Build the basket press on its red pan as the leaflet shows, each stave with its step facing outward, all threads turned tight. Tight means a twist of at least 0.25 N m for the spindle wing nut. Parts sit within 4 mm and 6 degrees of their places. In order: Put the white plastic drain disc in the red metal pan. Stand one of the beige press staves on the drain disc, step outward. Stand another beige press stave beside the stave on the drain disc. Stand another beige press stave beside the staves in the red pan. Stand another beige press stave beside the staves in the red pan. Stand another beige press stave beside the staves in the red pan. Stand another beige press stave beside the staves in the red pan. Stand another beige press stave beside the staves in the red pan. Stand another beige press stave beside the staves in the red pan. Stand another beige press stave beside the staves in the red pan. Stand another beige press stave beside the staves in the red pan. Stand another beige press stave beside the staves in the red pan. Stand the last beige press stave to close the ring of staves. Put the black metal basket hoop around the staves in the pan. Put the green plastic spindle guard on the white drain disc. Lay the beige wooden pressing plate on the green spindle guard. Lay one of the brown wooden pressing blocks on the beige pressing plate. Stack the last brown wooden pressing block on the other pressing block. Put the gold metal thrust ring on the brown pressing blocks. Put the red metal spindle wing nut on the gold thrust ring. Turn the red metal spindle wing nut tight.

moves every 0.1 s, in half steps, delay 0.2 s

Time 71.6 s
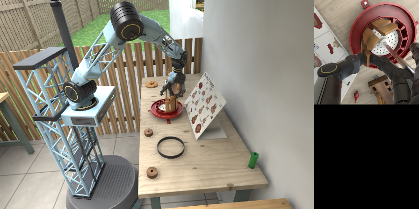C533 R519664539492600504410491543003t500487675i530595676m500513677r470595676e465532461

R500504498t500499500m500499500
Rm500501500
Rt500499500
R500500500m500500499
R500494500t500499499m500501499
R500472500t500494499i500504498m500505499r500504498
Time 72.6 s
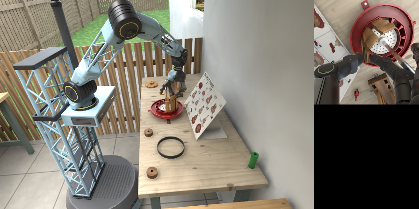C533 R519659539492600504410491544015t500481675i530599674m500519677r470599674e462529461

R507410540500516502500i500511492r500510492
R512454564500540502500t500499500i500509493r500505495
R515496584500564500500r500503497
R515520588498576500500
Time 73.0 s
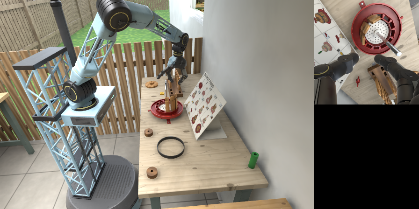C533 R520636545492600505415491552032t500471676i530622660m500526678r470621660e453520466

R512522582500578500500i500503497e518500569
R512522576500578498500e514502566
R512526574500578498500r500505496
R512528578500578498500
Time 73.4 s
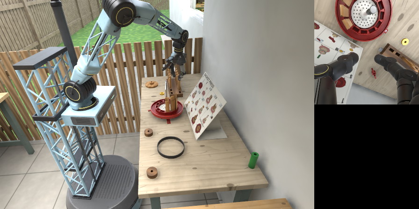C533 R523639561495600507449491586032t500471676i530622660m500526678r470621660e457520478

R510526578500578498500r500503497
R510528576502578498500
R512528578502576498500
R512528578500576500500
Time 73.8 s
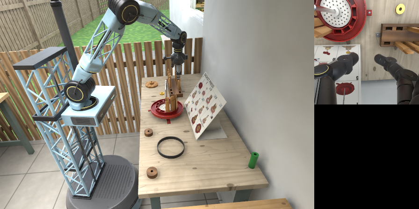C533 R526645579500600508512492599032t500471676i530622659m500526678r470625657e459522499

R512528576500578500500
R512528576500578498500
R512528578500578498500
R512530578500576498500
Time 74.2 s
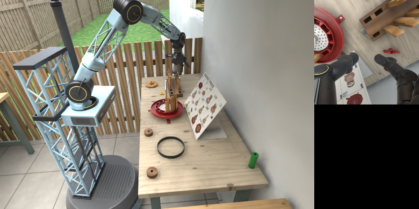C533 R529650594503600507559493580032t500471676i530622659m500526678r470625657e460525513

R512528574500574498500
R510524564500564498500e500532570
R508518550500550498500e500528554
R505512532500534498500e497518536
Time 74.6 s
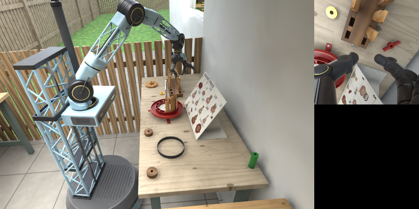C533 R531656610506600503593493535032t500471676i530622659m500526678r470625657e460531531

R503508520500520498500
hold
hold
hold
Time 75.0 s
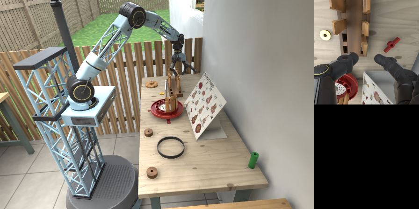C533 R532659618507600501599493508032t500471676i530622659m500526678r470625657e461536540

hold
R500510500t500501500i500502498m500498500
R500522500t500505500m500495500
R500538500m500495500
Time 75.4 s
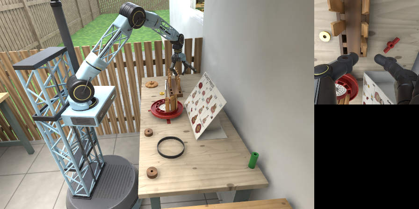C533 R532659618508600501599492508032t500471676i530622659m500526678r470625657e460536540

R500544500m500495500
R500536500t500505500m500495500
R498522500t500505500m500495500
R498510498m500495500
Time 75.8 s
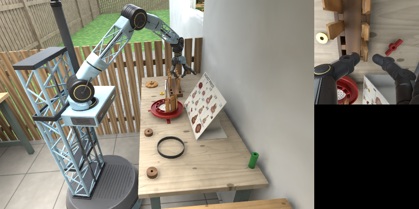C533 R533666618507600501599493508023t500475676i530621660m500522678r470625657e462539542

Rt500505500m500495500
R500500498500502500500t500504500m500495500
Rt500504500m500495500
Rt500504500m500495500
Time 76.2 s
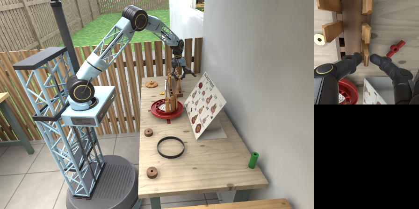C533 R532669618508600501599492507012t500481676i530621660m500515678r470625657e463540543

Rt500504500m500495500
Rt500504498i500502498m500492496r500498502
Rt500509496i500499501m500485492r500493506
R500500500t500513494i500495504m500478489
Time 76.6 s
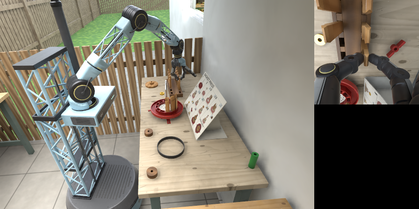C533 R532669618508600501599492507006t500483676i530621660m500512679r470625657e463540543

Ri500492506m500480490r500492506
Rt500513494i500491507m500479490r500492506
Ri500492506r500492506
R500494500i500492505r500492505
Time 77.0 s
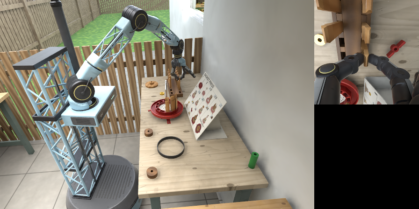C533 R532669618508600501599492507003t500484675i530615665m500511678r470617663e463540543

R500472500t500513495i500496502r500492505
R500448496500496500500i500499501r500492505
R495426474500480500500i500496502r500492505
R492420450500460500500i500494503r500492505
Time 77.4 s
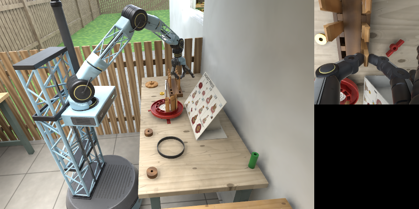C533 R532666618508600501599492507003t500485675i530607671m500511678r470607670e462539543

R490434438500440500500i500496502r500493503
R490456440500426500500i500496502
R490470442500420502500i500495502r500497501
R490470440500420502500r500497501e509480418
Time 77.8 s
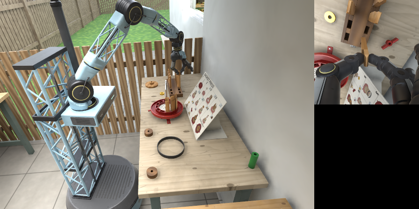C533 R531650607508600504588491547003t500485675i530602673m500511678r470597675e458528527

R492470438500420502500
R492474438500420502500i500496501
R490476440500420502500
R490474440500420500500
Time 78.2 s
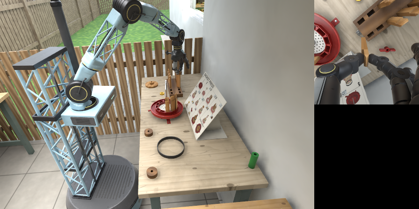C533 R529645596504600507552492585003t500485675i530597675m500511678r470595676e459524514

R490474438498422500500
R490476438498422502500
R492476440500420502500
R492476440500420502500
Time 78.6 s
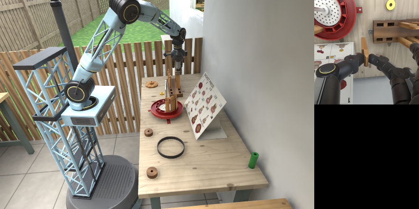C533 R526640583500600508494492600003t500485675i530594676m500511678r470595676e459522499

R490476438498420502500e506508434
R490478440498422502500
R490478438500422502500
R490476440500420502500
